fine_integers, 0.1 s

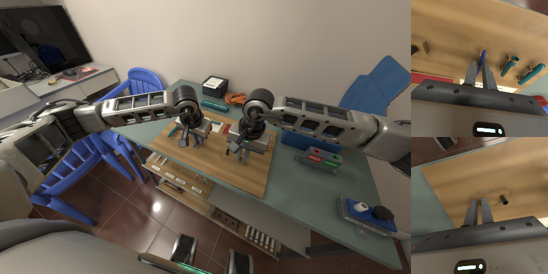R 410 -33 39, -1 -1 -100, 22 98 -1, 10. L 458 135 33, 26 -5 -96, 22 98 0, 15. Base. Head 14 47. Camera 117 20 431, 66 17 -73, 25 -97 0
40952,-3336,3900,-3476,-31178,110,1045,45825,13498,3309,3179,28589,-383,1495,0,0,0,2512,8219

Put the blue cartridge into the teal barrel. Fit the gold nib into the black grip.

40951,-3330,3923,-3523,-31172,113,4,45827,13506,3317,3177,28590,-387,0,-24,1,-1,2532,8196
